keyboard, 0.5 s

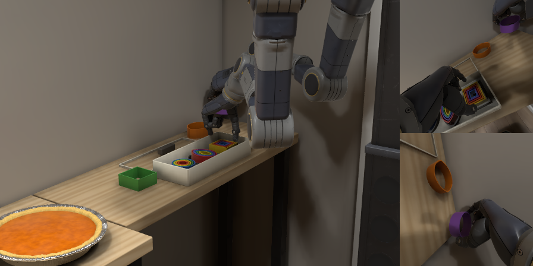R 74 541 1996, 2 86 50, -100 0 5, 43, tips 15 7 125, 15 87 125, 7 44 69, -10 40 61, -21 39 55. L 59 545 1690, 9 99 13, 81 0 -59, 45, tips 15 -6 124, 15 -88 125, 6 -44 73, -10 -41 64, -22 -40 58. Base. Camera 611, 0 31 95, 100 1 0

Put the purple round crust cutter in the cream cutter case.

R> a23 r14 s84 q2 x15 middle 0 0 -5 ring 0 1 -3 little -1 0 -3 L> a74 r5 s71 i5 e1 l4 middle 0 0 1 ring 0 1 1 little 1 1 1
